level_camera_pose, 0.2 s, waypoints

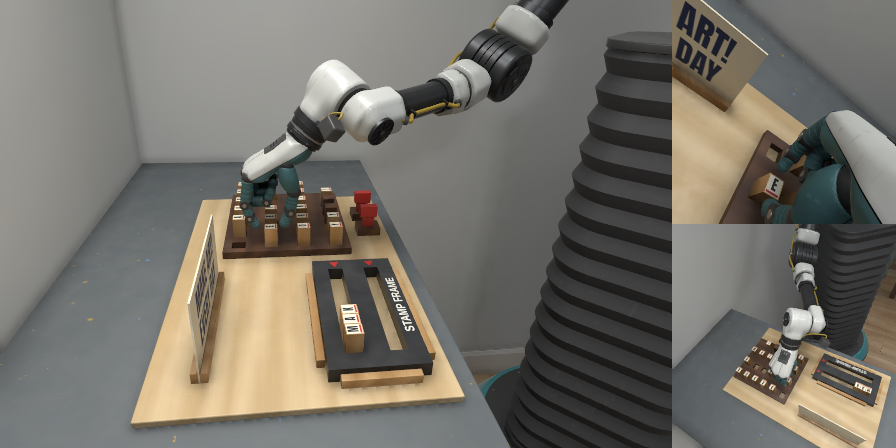R -95 324 653, 1 100 0, -99 1 -12, 17, tips 15 25 124, 16 69 125, 7 44 74, -10 40 66, -21 40 59. Base. Camera 387, 1 45 89, 100 -3 0
R476581413501600500401501488017t500500500i500500500m500500500r500500500l500500500 B500500500

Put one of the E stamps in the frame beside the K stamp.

R476584413500600500401500488017t500501500
